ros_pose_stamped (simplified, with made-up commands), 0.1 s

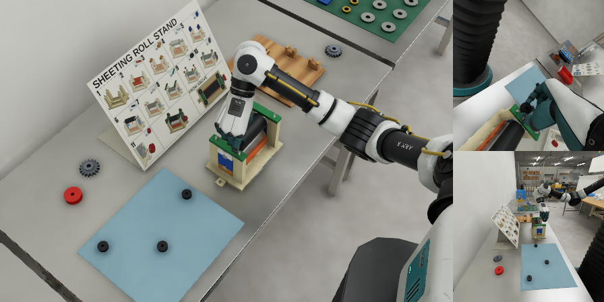R 454 -379 180, 1 0 -100, 5 100 0, 11, tips 15 29 124, 15 65 125, 6 45 63, -10 43 56, -22 42 51. Base. Camera 246 351 1233, 18 -54 -82, -95 -31 0
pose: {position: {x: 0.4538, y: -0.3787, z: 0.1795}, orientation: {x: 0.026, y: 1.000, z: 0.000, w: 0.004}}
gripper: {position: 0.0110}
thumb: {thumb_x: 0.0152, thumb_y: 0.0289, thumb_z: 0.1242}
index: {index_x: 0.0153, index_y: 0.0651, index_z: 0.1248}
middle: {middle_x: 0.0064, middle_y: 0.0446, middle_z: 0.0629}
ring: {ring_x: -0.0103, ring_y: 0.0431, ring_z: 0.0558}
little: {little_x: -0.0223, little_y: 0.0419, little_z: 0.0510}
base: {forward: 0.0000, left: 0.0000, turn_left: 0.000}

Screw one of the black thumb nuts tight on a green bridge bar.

pose: {position: {x: 0.4505, y: -0.3802, z: 0.1687}, orientation: {x: 0.018, y: 1.000, z: -0.002, w: 0.001}}
gripper: {position: 0.0000}
thumb: {thumb_x: 0.0164, thumb_y: 0.0395, thumb_z: 0.1210}
index: {index_x: 0.0168, index_y: 0.0553, index_z: 0.1220}
ring: {ring_x: -0.0106, ring_y: 0.0426, ring_z: 0.0555}
little: {little_x: -0.0219, little_y: 0.0420, little_z: 0.0510}
base: {forward: 0.0001, left: -0.0001, turn_left: -0.001}
